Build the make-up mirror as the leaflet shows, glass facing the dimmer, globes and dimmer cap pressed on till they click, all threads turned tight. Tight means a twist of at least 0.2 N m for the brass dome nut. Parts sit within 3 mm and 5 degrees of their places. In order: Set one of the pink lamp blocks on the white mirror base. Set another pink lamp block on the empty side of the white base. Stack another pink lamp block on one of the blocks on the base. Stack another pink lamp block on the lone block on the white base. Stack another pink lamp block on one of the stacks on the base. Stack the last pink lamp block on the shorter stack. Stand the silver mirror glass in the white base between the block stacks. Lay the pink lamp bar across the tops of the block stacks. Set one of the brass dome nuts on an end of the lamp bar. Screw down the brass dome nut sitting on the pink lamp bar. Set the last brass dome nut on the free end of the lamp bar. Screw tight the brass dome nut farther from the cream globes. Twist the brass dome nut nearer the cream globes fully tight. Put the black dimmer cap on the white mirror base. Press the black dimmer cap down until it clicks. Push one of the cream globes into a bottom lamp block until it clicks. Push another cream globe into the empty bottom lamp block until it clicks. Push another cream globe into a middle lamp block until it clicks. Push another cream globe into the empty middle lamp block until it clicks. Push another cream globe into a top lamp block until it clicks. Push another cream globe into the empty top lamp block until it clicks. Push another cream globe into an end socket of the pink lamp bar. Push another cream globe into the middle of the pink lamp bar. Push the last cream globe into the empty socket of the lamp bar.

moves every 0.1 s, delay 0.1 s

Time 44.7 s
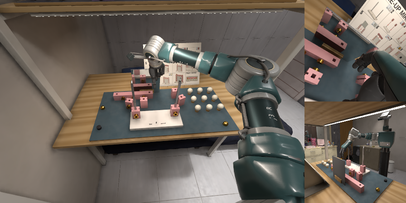C546 R499600384513598486507514599070t515504624i524589626m507589625r490540566l478539560e559547324 E483545

R441518484504506483500
R446529485505506484500
R460537489505505487500
R473538492504503491500
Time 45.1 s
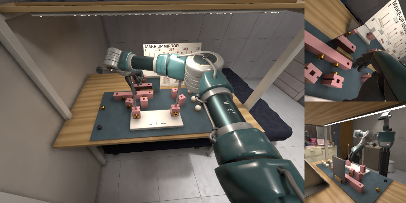C546 R477609378536593489518505598070t515504624i524589626m507589625r490540566l478539560e529551325 E483545

R486532495503501495500
R494522497
R498511499
R499504499
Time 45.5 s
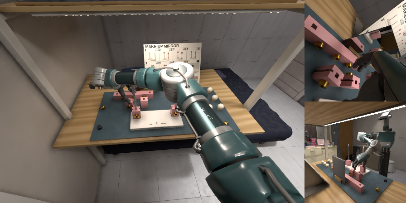C546 R472620377541591491520500598070t515504624i524589626m507589625r490540566l478539560e522557323 E483545

hold
hold
hold
R496515500t500505500i500497500m499495500
R492531502500501500500
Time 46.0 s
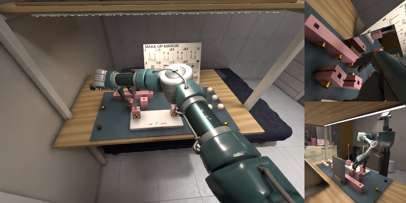C546 R472621377541591492520500598070t515504624i524589626m507589625r490540566l478539560e522557323 E483545

R490535502t500505500m500495500
R491527501t500504500i500497500m500495500
R494518500t500504500i500497500m500495500
R497510499t500504500i500497500m500495500
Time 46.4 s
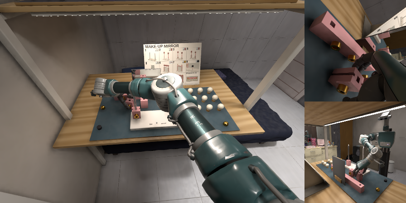C546 R468635378541591491521500598059t515510624i524586626m506582625r490540566l478539560e514566320 E483545

R499504499t500504500i500497500m500495500
Rt500504500i500496500m500495500
Rt500504500m500495500
Rt500504500i500496500m500495500
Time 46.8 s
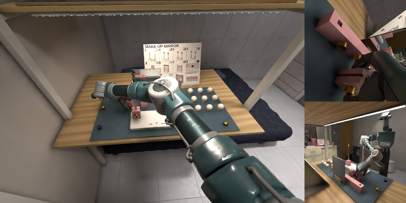C546 R468637378541591491521500598049t515515624i524581626m506576625r490540566l478539560e513567320 E483545

Rt500504500i500495500m500495500
R500497498t500504500i500494500m500498500
R500488498t500499500i500494500m500500499
R501476499i500494500
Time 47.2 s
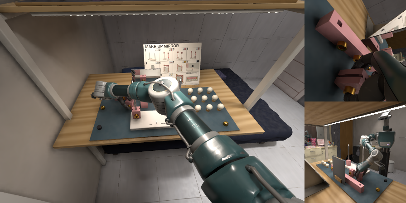C546 R468636378541591491521500598043t515517625i524577626m506573626r490540566l478539560e514567320 E483545

R503458498499498500500i500493500
R507444497499497500500i500493500
R511436497498496500500t500502500i500498500m500501501
R512436497498496500500t500511499i499496499m500497500r500500499l500500499
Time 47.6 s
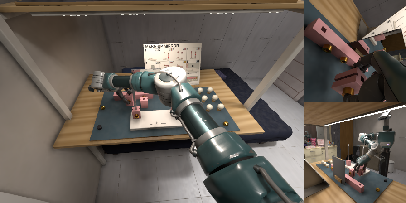C546 R470617378541591492518501598042t515514625i524569626m506573625r490540566l478539560e522553323 E483545

R511436497498496499500t501520497i499493498m500493499r500500497l501500497
R511436496498495499500t502524495i498488497m500490497
R515438492498494500500i498487496r500500497e523471499
R520441488499494500500t502522495i498485496m499488497r500500497l501500498
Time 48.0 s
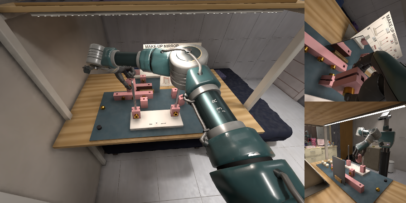C546 R474594377542590492512503599038t515519624i524570626m506573625r490540563l479539557e528541323 E483545

R527447479500493499500l501500498
R530454470501492499500r500500497l500500498e544467491
R528465464502491500500r500500497l500500498e544464486
R522475463502492500500e537468484
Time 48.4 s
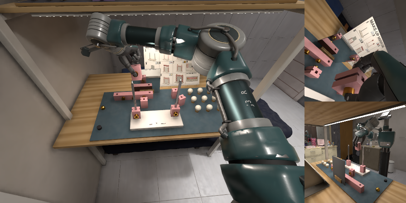C546 R486570368543590498500503600036t515519624i524570626m506572625r491540560l479539555e548525320 E483545

R511485469501494500500r500501498l500501498e523481489
R502492478501496500500e510486492
R497497489e502489494
R497499495r499501499l500501499e499492496
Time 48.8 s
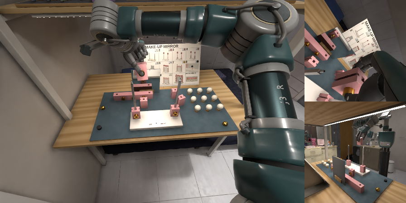C546 R491565358542591503492500600036t515519624i524569626m506572625r491541558l479540553e554519317 E483545

Re499496498
hold
Rr500501499l500501499
R499499499
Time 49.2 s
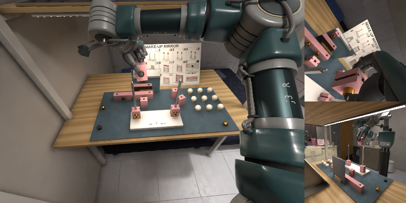C546 R490564357542591503491500600036t515519624i524569626m506572625r490542557l478542551e554516315 E483545

R498499499t501520496i499488497m500491497r500501499
R493498498505500502500t501517497i499489497m500492497r500501499
R486498497510500505500t501514498i499490498m500493498
R480497496513500507500t501513498i499491498m500494498
R478499496514500507500t501512498
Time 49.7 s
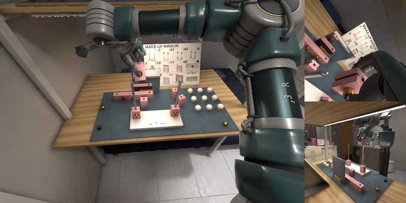C546 R488564357539591509492493599037t515519624i524570626m506572625r490543556l478542551e553516315 E483545

R481505497510500504500t500511498i499492498m500494498
R486512498
R493515499m500495498
R497519499t501510499
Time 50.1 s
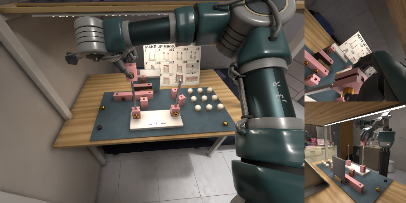C546 R480566357533592522493479598037t515518624i524569626m506572625r490543556l478542551e549516316 E483545

R500528498
R500535498500500501500m500495499
R500528499499499507500
R502515499499497513500
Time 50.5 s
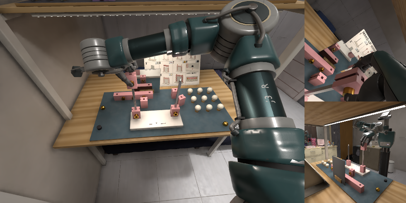C546 R480579357532592521493480598038t515518624i524570626m506572625r490543556l478542551e549523319 E483545

R503505498499496518500
R503501498499496519500
R502499499499496519500
R502499499499496519500
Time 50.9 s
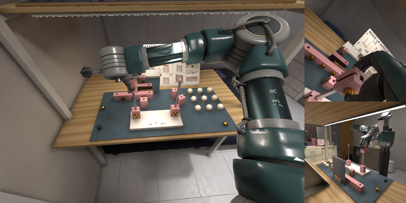C546 R480582357511597521493480598038t514518624i524570626m506572625r490543556l478542551e559527319 E483545

R503499499499496520500
R503500499499496520500
R503500499499495520500
R502500499499495520500
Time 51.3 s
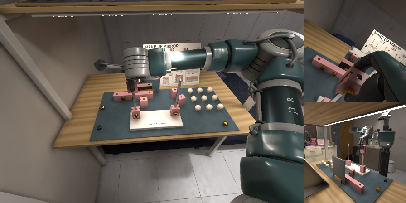C546 R480582357482597519493480598038t514517624i524570626m506571625r490543556l478542551e573534317 E483545

R502500499499496520500t503510499m500497499
R502501499499496519500
R502500499500497515500
R501500498500498510500
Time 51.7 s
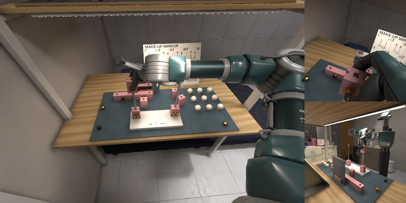C546 R480582357455588515493480598038t515517624i524570626m506570625r490543556l478542551e586543312 E483545

hold
hold
Rm500498500
hold
R499501499
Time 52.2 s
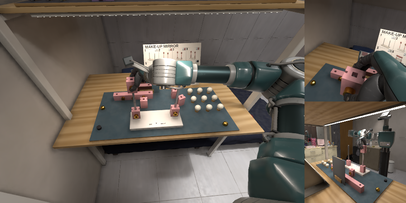C546 R480582357447584513493480598038t515517624i524571626m506571625r490543556l478542551e589545310 E483545

R499511499
R499525499e500507501
R498539499e497514503
R498546499499499499500
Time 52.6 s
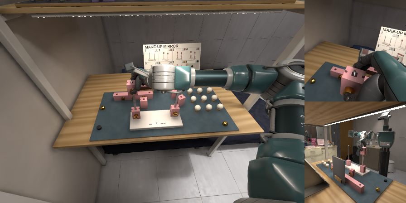C546 R480589357447584514493480598038t516518624i524571626m507571625r490543556l478542551e589547311 E483545

R499548499
R499546499
R499537499
R498526498
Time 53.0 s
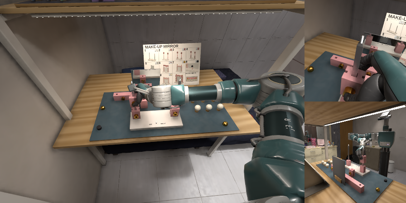C546 R480610357448585512492481598038t516517624i524571626m507571625r490543556l478542551e587558312 E483545

R498514498
R498508498500500499500
R498503498
hold
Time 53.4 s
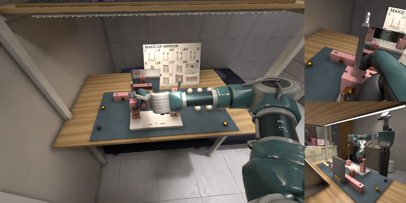C546 R480614357449585512492481598038t516518624i524571626m507571625r490543556l478542551e586560313 E483545

R499500498
hold
Rt500508499i500494499
R499501499t500503500i500498500m500499500
R498502499t500499500i500501500m500501500
R499501499t500498500i500501500
R499500499t500498500i500502500m500502500
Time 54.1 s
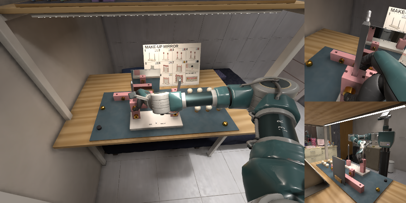C546 R480614357449585512492481598040t515517624i524573626m507572625r490543556l478542551e586560313 E483545

R499499499t500497500i500502500m500503500
R501499499t500494500i500507499m500507500r500499501l500499501
R512495500t500487500i500513499m500512500r500497503l500500503
R524491501t500487500i500512499m500512500r500498506l501498505
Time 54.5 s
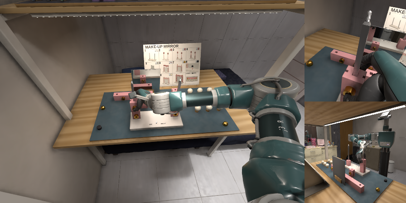C546 R482614357449585512492481598053t515511624i524580626m507579625r490541557l478541552e589560312 E483545

R533485501t500494500i500508500l500499503
R534483501t500501500r500500503l501498505e529488477
R522488500r500500502e519490485
Rr500500502l501499503
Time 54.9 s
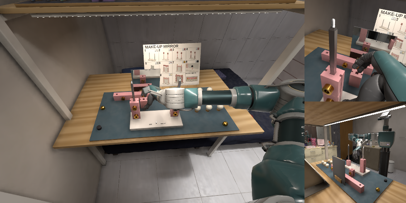C546 R494608358448585512492481598067t515505624i524588625m507587625r490540562l478540557e597557305 E483545

Rr500500502l500500502
Rr500500502
Rr500500502
Rr500500502
R499499498 B501499500
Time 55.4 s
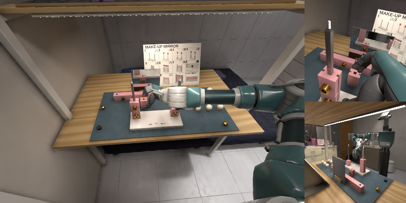C546 R494608358449585512492481598066t515506624i524588626m507587625r490540565l478539559e599556304 E483545

R497499497 B501498500
R496499496 B502497500
R496500496 B502496500
R495500495 B503495500
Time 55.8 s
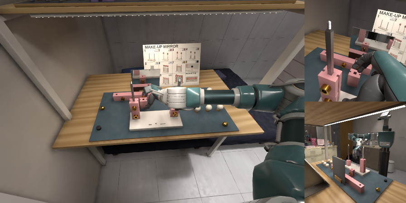C546 R493608357449585512492481598066t515506624i524588626m507587625r490540566l478539560e598556304 E483545

R495500494 B503494500
R494499493 B503493500
R494499493 B504493500
R493499492 B504492500
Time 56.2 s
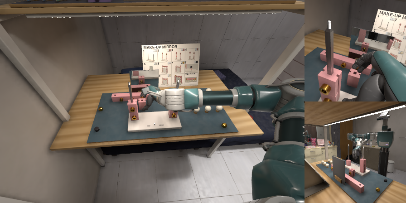C546 R491608355448585512492481598066t515506624i524588626m507587625r490540566l478539560e597556305 E483545

R492500492 B505491500
R491500491 B505490500
R491499490 B505490500
R491499490 B505490500
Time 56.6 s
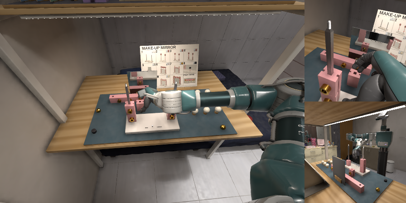C546 R488608351449585512492481598066t515506624i524588626m507587625r490540566l478539560e595557307 E483545

R490499489 B506489500
R489500489 B507488500
R489500489 B507487500
R489500489 B507487500
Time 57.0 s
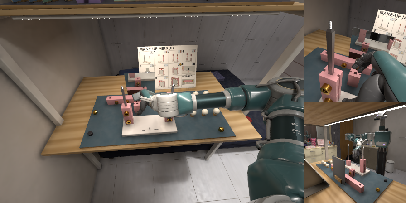C546 R484608347449585512492481598066t515506624i524588626m507587625r490540566l478539560e592558309 E483545

R488499488 B507486500
R488499487 B507486500
R488500487 B508486500
R487500487e488498508 B508485500
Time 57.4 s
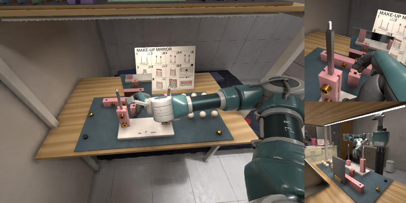C546 R480608343449585512492481598066t515506624i524588626m507587625r490540566l478539560e588558311 E483545

R486500487e489498508 B508485500
R487499487 B508485500
R488500486 B508485500
R486499486 B508484500
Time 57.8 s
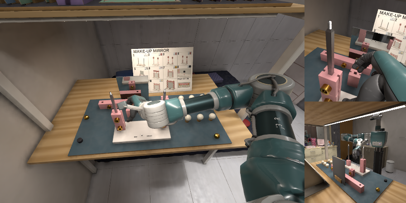C546 R475608338449585512492481598066t515506624i524588626m507587625r490540566l478539560e583558314 E483545

R486500485 B508484500
R487499486 B509484500
R487499486 B509484500
R486500486 B508484500
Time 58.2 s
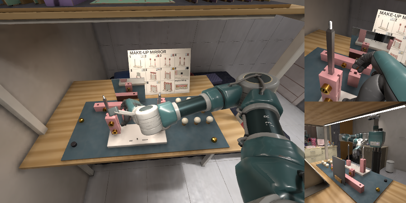C546 R469608332449585512492481598066t515506624i524588626m507587625r490540566l478539560e576560319 E483545

R486500486 B508484500
R487499486 B508485500
R487499486 B508485500
R487500487 B508485500
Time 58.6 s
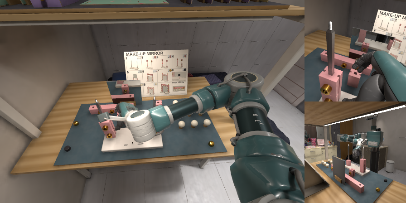C546 R464608327449585512492481598066t515506624i524588626m507587625r490540566l478539560e569561320 E483545

R487500487 B508485500
R488500487 B508485500
R488500487 B508486500
R488500487 B507486500
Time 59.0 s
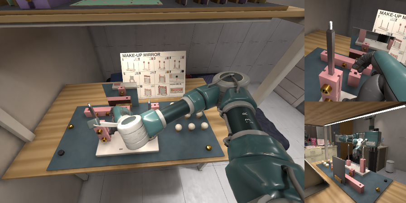C546 R459608322449585512492481598066t515506624i524588626m507587625r490540566l478539560e561563324 E483545

R488500488 B507487500
R489499489 B507487501
R490499489 B507488500
R490500490e485499502 B506488500
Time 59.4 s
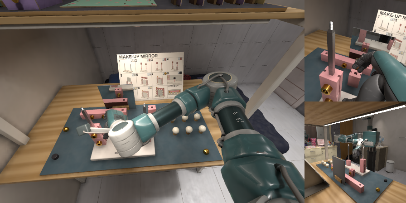C546 R455608318449585512492481598066t515506624i524588626m507587625r490540566l478539560e555563324 E483545

R491500490 B505489500
R491500490 B505490500
R491500491 B505490500
R492500492 B505491500
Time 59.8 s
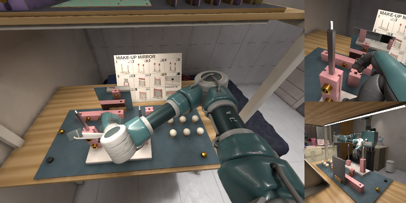C546 R451608314449585512492481598066t515506624i524588626m507587625r490540566l478539560e548564326 E483545

R493499492 B505492500
R494499493 B504493500
R493500493 B503493500
R495500494 B503494500
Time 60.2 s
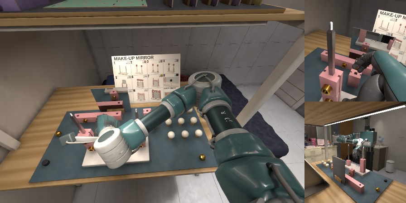C546 R449608311449585512492481598066t515506624i524588626m507587625r490540566l478539560e544564325 E483545

R496500495 B503495500
R496500496 B502496500
R496500496 B502497500
B501497500
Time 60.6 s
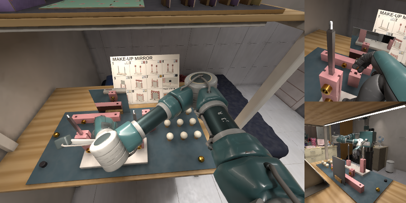C546 R447608310449585512492481598066t515506624i524588626m507587625r490540566l478539560e541565325 E483545

R498499498
R499500498
hold
hold
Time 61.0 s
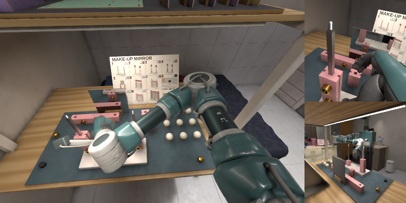C546 R447608309449585512492481598066t515506624i524588626m507587625r490540566l478539560e541565326 E483545

hold
hold
R506498504497510498500t500498500i500502500m500503500e495495501
R512497510493520496500e487483501
R513500514490529495500e478470501
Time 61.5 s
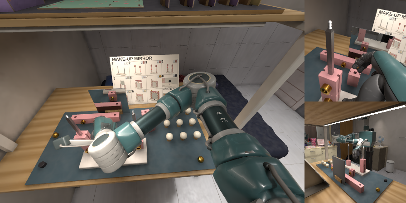C546 R448608310450586513496483598066t515506624i524588626m507587625r490540566l478539560e540564326 E483545

R513504517489535495500
R512505518489538495500
R513507518488539496500
R512506518488539498500
